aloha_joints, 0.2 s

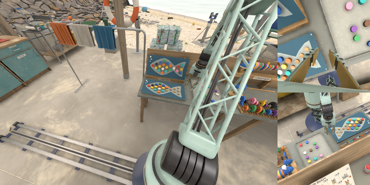R joints 57 43 108 2 30 13, 443 -619 90, 1 1 -100, -95 -32 -1, 46. Torso joints 163. Base. Camera 51 173 772, 60 -32 -73, -46 -89 0
[0.989, 0.750, 1.879, 0.031, 0.517, 0.225, 0.26, 0.163, 0.000, 0.000, 0.000]

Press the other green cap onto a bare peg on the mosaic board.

[1.054, 0.760, 1.850, 0.001, 0.532, 0.187, 0.26, 0.163, 0.000, 0.000, 0.000]
